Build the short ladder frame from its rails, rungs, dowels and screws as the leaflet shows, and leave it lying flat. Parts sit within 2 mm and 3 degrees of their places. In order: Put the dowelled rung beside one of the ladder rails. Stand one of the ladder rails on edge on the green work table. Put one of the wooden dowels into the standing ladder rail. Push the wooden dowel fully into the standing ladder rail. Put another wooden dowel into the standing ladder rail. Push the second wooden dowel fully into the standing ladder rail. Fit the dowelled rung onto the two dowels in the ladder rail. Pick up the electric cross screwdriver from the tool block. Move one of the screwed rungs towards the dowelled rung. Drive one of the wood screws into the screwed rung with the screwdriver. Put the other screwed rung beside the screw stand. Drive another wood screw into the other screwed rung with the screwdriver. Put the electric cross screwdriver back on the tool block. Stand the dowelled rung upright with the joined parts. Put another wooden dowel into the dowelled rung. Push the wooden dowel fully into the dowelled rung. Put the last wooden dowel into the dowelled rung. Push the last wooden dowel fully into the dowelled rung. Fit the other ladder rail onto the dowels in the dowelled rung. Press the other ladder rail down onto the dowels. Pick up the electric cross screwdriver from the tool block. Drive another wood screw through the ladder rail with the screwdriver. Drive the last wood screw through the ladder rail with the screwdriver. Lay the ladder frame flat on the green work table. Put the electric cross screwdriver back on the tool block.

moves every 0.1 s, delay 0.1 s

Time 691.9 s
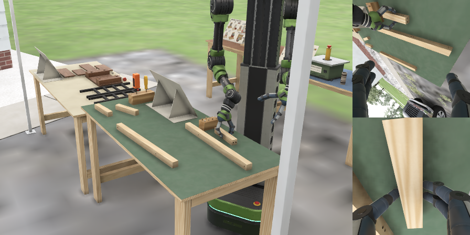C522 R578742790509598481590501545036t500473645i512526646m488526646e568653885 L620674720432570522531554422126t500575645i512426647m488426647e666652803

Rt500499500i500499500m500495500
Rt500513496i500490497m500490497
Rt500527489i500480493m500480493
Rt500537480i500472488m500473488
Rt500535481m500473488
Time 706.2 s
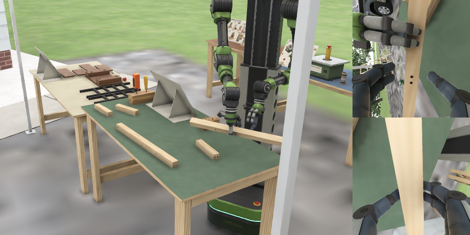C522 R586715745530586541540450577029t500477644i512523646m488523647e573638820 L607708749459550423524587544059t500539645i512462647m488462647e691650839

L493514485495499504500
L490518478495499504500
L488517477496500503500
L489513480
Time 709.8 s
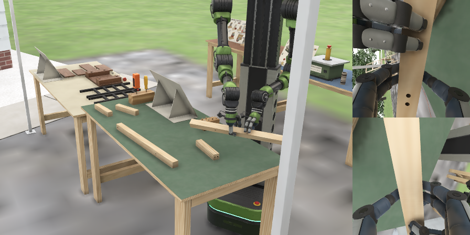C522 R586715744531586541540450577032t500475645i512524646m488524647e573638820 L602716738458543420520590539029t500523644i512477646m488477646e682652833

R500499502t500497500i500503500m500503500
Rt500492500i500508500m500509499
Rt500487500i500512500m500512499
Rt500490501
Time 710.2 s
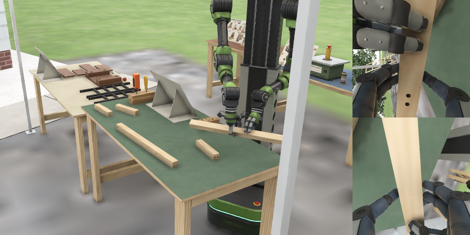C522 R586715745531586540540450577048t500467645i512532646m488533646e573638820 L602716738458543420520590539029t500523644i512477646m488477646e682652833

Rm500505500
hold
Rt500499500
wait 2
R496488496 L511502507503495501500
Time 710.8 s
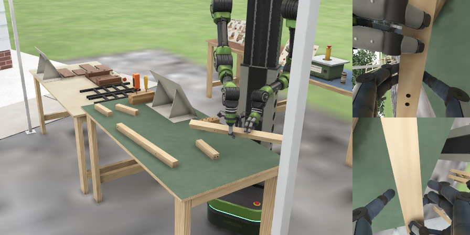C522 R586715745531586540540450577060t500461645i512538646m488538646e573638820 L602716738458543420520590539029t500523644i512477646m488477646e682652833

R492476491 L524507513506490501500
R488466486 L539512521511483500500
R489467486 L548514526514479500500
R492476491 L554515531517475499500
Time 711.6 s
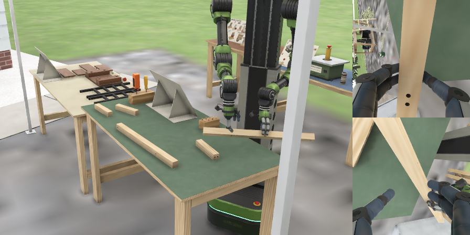C522 R582703739531586541540449576060t500461645i512538646m488538646e572635816 L632725756499570428493572569029t500523644i512477646m488477646e691649844

L530499534520468498500
L515494529520468499500
L501489522520468500500
L485485511518467503500
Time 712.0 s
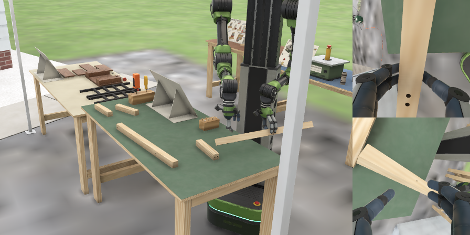C522 R582703739531586541540449576060t500461645i512538646m488538646e572635816 L640724767523584451465554577029t500523644i512477646m488477646e690649843

L472483500515466505500
L463484490510465507500t500467484i500529487m500529487
L459486484506464508500
L461492483503464509500
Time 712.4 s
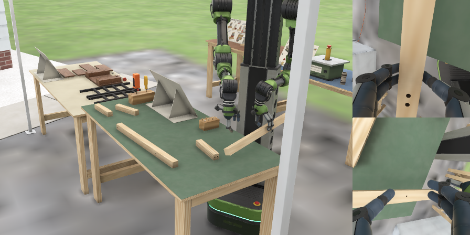C522 R582703739531586541540449576060t500461645i512538646m488538646e572635816 L629720765532592476432540562029t500523644i512477646m488477646e680653833

L465497484500464510500
L471503487499464510500
L475506490498464510500
L479510492498464511500
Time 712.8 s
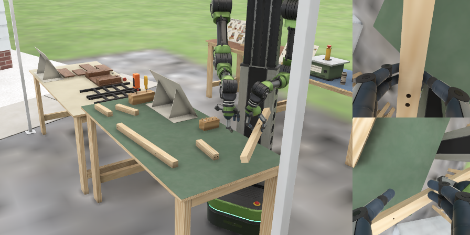C522 R582703739531586541540449576060t500461645i512538646m488538646e572635816 L618720760530595490409531526029t500523644i512477646m488477646e674654827

L483513495497464511500
L486516496497464512500
L489517498497465513500
R500499501 L491518500498466514500
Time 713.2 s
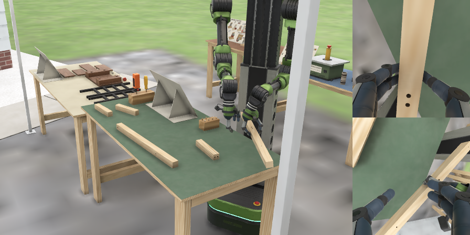C522 R582703739531586541540449576060t500461645i512538646m488538646e572635816 L612726758519598499403519484029t500523644i512477646m488477646e674654827

L494518501498467514500
L496516502498471513500
L497512502498477511500
L499507503498486507500
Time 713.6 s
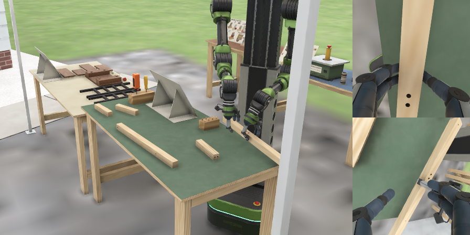C522 R582703739531586541540449576060t500461645i512538646m488538646e572635816 L610732758503600501413504450029t500523644i512477646m488477646e677653830

hold
hold
hold
L500508501498501497500
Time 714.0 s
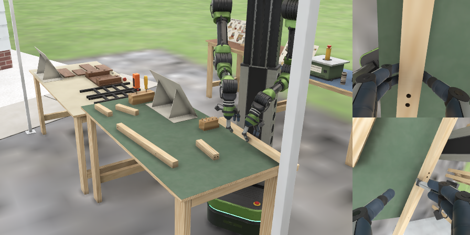C522 R582703739531586541540449576060t500461645i512538646m488538646e572635816 L610733759500600501416500445029t500523644i512477646m488477646e678653832

L500517501496501494500
L500522501496501493500
L499519501496500494500
L499514501
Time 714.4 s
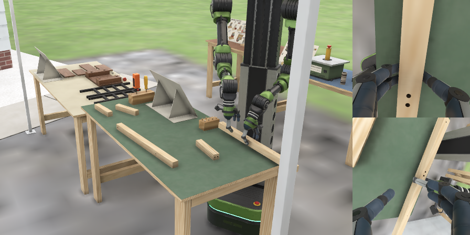C522 R582703739531586541540449576060t500461645i512538646m488538646e572635816 L610740759507600497416504446029t500523644i512477646m488477646e677653829

L500510501
L500505501
hold
hold
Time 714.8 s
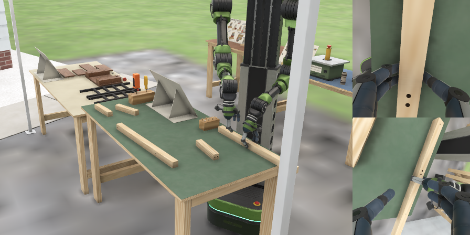C522 R582703739531586541540449576060t500461645i512538646m488538646e572635816 L610743759508600496416505446029t500523644i512477646m488477646e676654828

hold
Lt500482494i500516494m500515495
Lt500500501i500501500m500501500
Lt500501500i500499500m500499500
Lt500502499i500498500m500498500
Lt500503499i500497500m500497500
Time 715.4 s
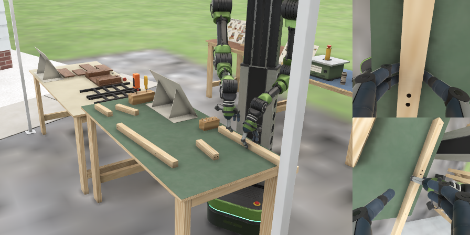C522 R582703739531586541540449576060t500461645i512538646m488538646e572635816 L610743759508600496416505446034t500526645i512475647m488474646e676654828

Lt500508500i500491500m500492500
Lt500513501i500488500m500488500
Lt500510501
hold
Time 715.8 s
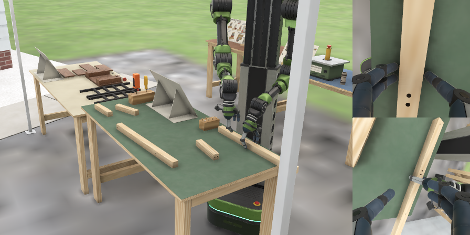C522 R582703739531586541540449576060t500461645i512538646m488538646e572635816 L610743759508600496416505446056t500537645i512464647m488464646e676654828

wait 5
L500500500
hold
hold
hold
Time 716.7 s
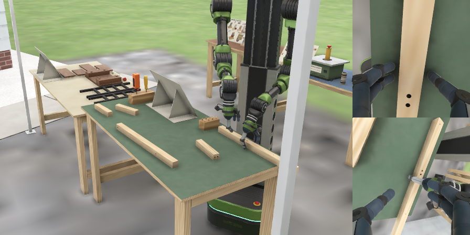C522 R582703739531586541540449576060t500461645i512538646m488538646e572635816 L610743758508600496416505446059t500538645i512462647m488462646e676654828

R493501513499508505500t500504500i500496500m500496500
R486502526498516509500t500512500i500488500m500488500
R480504545499524514500t500512500m500488500
R478504557499529515500t500512500i500488500m500488500
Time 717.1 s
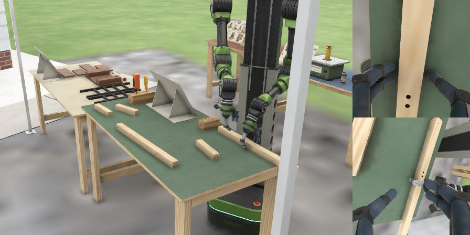C522 R578704745529589535555455570042t500470645i512529647m488529647e572641825 L610743758508600496416505446059t500538645i512462647m488462646e676654828

R479505566500532515500t500512500i500488500m500488500 L500499502
R482506570501533514500t500511500i500488500m500489500
R485506571502532513500t500509497i500494498m500493498
R487506571502532512500t500503500i500498500m500497500
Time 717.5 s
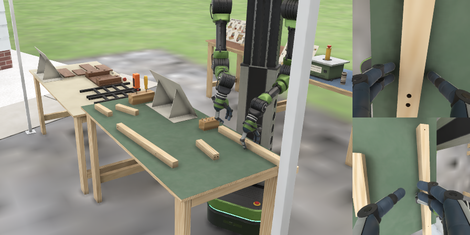C522 R571706768525594524584467543016t500483645i512516646m488517646e572651849 L610743759508600496416505446059t500538645i512462647m488462646e676654828

R489507571501531512500t500507498i500495499m500495499
R490508571501531511500t500517492i500485495m500486495
R491509571500530511500t500501500i500499500m500498500
R490510571498530511500t500508497i500493498m500492498
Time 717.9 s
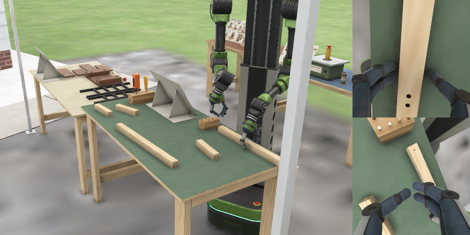C522 R566708792519597515598479508000t500495640i512508643m488508644e572654871 L610743758508600496416505446059t500538645i512462647m488462646e676654828

R490513571496530511500t500490505i500507503m500507503
R489516570493531510500 L500497501
R489522567489531508500 L499486501
R490527562484531507500 L498473502
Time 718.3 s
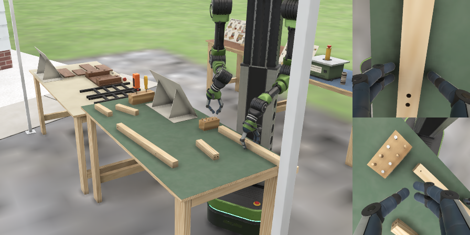C522 R562714816511599501596490473011t500486645i512514646m488514646e571651896 L610742759508600496416505446059t500538645i512462647m488462646e676654828

R495529549481527503500 L498464502
R499526534481521500500 L498463502
R501517518486513498500 L499474501
hold
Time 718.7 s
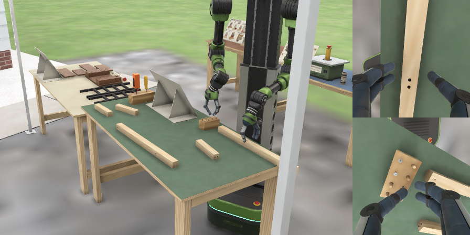C522 R560723829507597478585483451013t500485645i512514646m488514646e572644916 L609730759508600496416505446059t500538645i512462647m488462646e678653830

R501502501
L500500500
hold
hold
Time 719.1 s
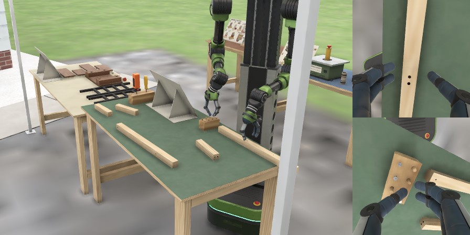C522 R560723829507597476584481450013t500485645i512514646m488514646e572643917 L609729759508600496416505446059t500538645i512462647m488462646e678653830

hold
R500507500500500501500
R500514499
R500518499
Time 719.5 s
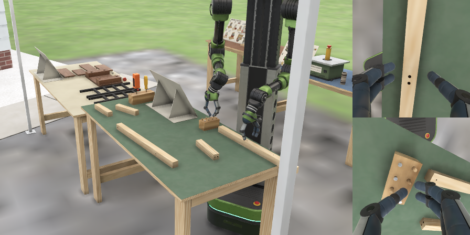C522 R560725829506597476584482450013t500485645i512514646m488514646e572644916 L609729759508600496416505446059t500538645i512462647m488462646e678653830

R500516499
R501510500
hold
hold
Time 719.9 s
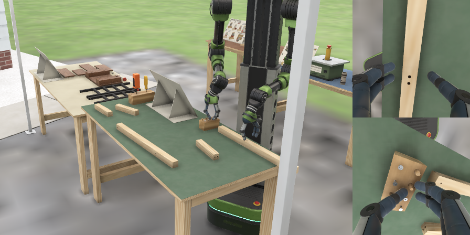C522 R560729828506597476585482450012t500485645i512514646m488514646e572644915 L609729759508600496416505446059t500538645i512462647m488462646e678653830

Rt500503500i500496500m500496500
Rt500504500
R501501500i500495500m500495500
Rt500503501i500495500m500495500
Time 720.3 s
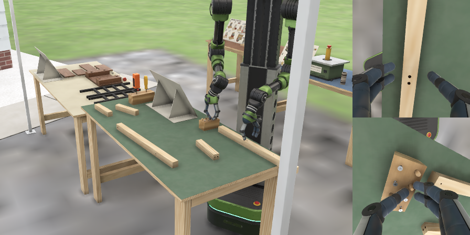C522 R560729829506597476585482450005t500489645i512511646m488511646e572644915 L609729759508600496416505446059t500538645i512462647m488462646e678653830

Rt500503501i500495500m500495500
Rt500501501i500499500m500495500
Rt500501499i500498499m500499499
Rt500504497i500495497m500498498
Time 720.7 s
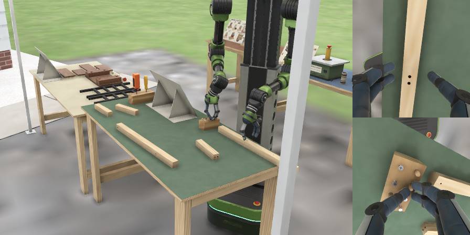C522 R560729828506597476585482450000t500490645i512509647m488506646e572644914 L609729759508600496416505446059t500538645i512462647m488462646e678653830

Rt500508496i500492496m500496497
hold
Rt500504499i500495498m500499500
Rt500501500i500496499m500502501
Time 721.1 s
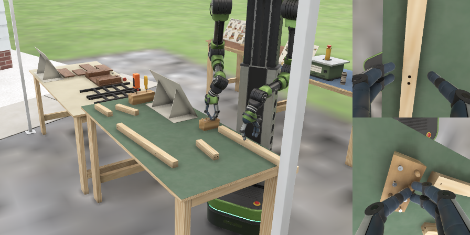C522 R560730828506597476584482450000t500492644i512509646m488503644e572644914 L609729759508600496416505446059t500538645i512462647m488462646e678653830

hold
hold
hold
hold
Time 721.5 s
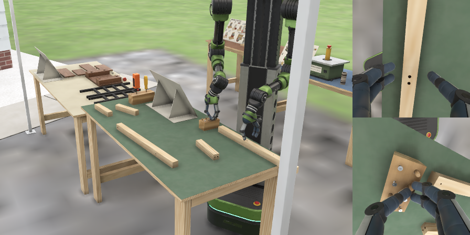C522 R560730828506597476584482450000t500492645i512509647m488505645e572644914 L609729759508600496416505446059t500538645i512462647m488462646e678653830

hold
R500494500
R500489501
R500484500
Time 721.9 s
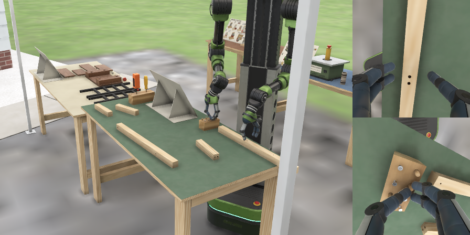C522 R560728828506597476585482450000t500491645i512509647m488505645e572644915 L609729759508600496416505446059t500538645i512462647m488462646e678653830

R500484501
R501488500
hold
hold
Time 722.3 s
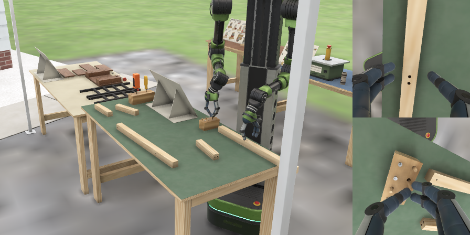C522 R560724829506597476584482450000t500491645i512509647m488505645e572643916 L609729759508600496416505446059t500538645i512462647m488462646e678653830

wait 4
R500500499
hold
hold
hold
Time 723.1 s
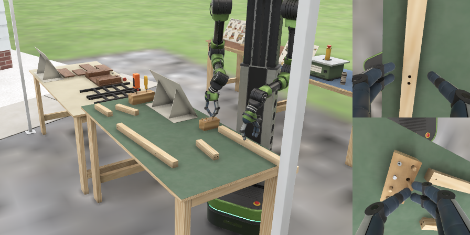C522 R560724828506597476584482450000t500491645i512509647m488505645e572644916 L609729759508600496416505446059t500538645i512462647m488462646e678653830

R507494491499499497500
R513488480499499494500
R520483463498496493500
R524482452499493493500 L501498501500501500500
R526484443498489496500 L504490503498503499500
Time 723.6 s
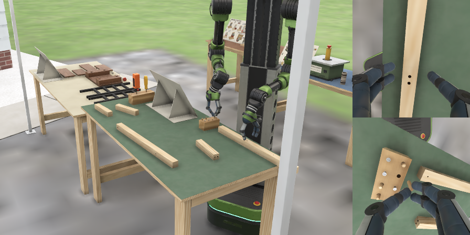C522 R565720820513596475585476452000t500491645i512509647m488505645e570647908 L609729759508600496416505446059t500538645i512462647m488462646e678653830

R525488439498486500500 L508482509496506497500
R526492438498484503500 L517479520493510493500
R527495438498484506500 L526482532491514489500
R530498439497484507500 L534493539490517487500
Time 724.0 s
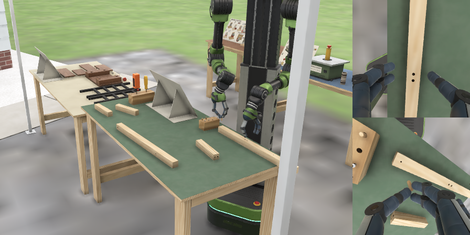C522 R574716799517596476591476467000t500491645i512509647m488505645e569652890 L612724763513599490412507453059t500538645i512462647m488462646e685652835

R533500440497485508500 L539504542490518487500
R536502442497486508500 L542513540490517489500
R538505444498488507500i500494497m500499500 L544517538491516491500
R539511448499492505500t500503499i500493497 L545517535493515494500
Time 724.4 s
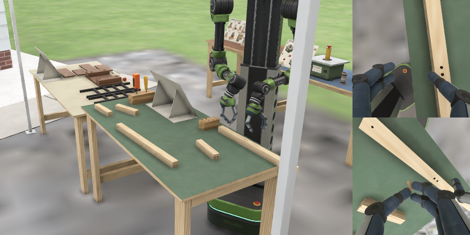C522 R586717778512596475598484485000t500491645i512509647m488505645e573654869 L625725777524594474406515470059t500538645i512462647m488462646e702646840

R539517454501496502500t500504498m500498499 L545514533495515496500
R531523466503502497500t500506498i500493497m500497499 L539510528496512498500
R521524479504507494500t500506497i500492497 L532505523497509500500
R510518491504507494500t500506497i500491496 L519502514499505501500
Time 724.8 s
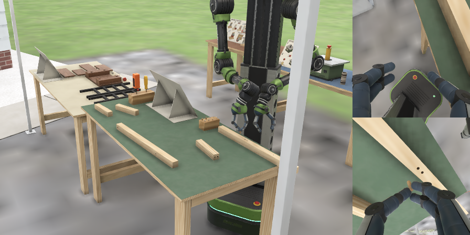C522 R598723763511597478598486488000t500492644i512509646m488503644e580651852 L640730787523591464403519485059t500538645i512462647m488462646e717639841

Rm500498499
Rt500506498 L501500503
Rt500503499i500493497m500501500
Rt500501500i500495498m500502501
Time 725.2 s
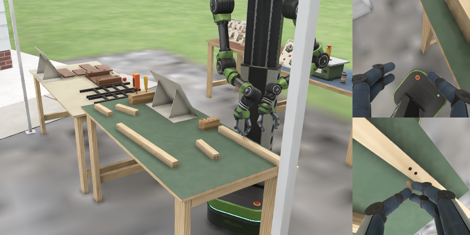C522 R600726762514597480597482482000t500492644i512509646m488503644e580651849 L643730790521591463402518488059t500538645i512462647m488462646e720637842

hold
hold
hold
L499499501
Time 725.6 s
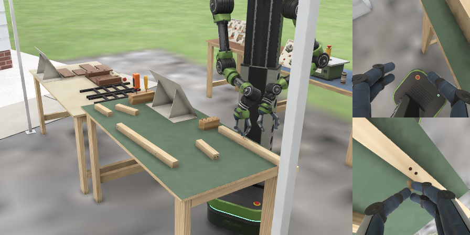C522 R600726762514597480597482482000t500491645i512509646m488504645e580651849 L644730790521591463402518488059t500538645i512462647m488462646e720637842

hold
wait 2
R504500508
R508502514
R509505516
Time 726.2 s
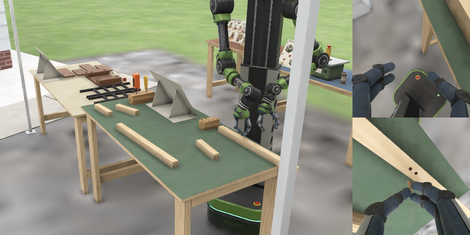C522 R601726763514597480597482482000t500491645i512509646m488504645e580651851 L643730790521591463402518488059t500538645i512462647m488462646e720637842

R507507513
R504505507
hold
hold
